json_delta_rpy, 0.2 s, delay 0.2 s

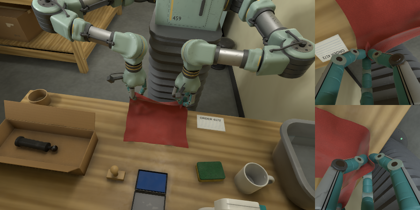R 367 -178 114, 0 0 -100, -100 5 0, 4, tips 0 -8 147, 9 6 148, -10 6 148. L 368 27 119, 0 0 -100, 14 -99 0, 5, tips 0 9 147, 8 -7 147, -9 -7 147. Camera 890 -54 676, -66 -3 -75, -12 99 6

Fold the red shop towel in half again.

{"right": {"position": {"x": 26.3, "y": -0.4, "z": -13.9}, "grip": 0.00}, "left": {"position": {"x": 26.5, "y": -0.1, "z": -14.5}, "grip": 0.00}}
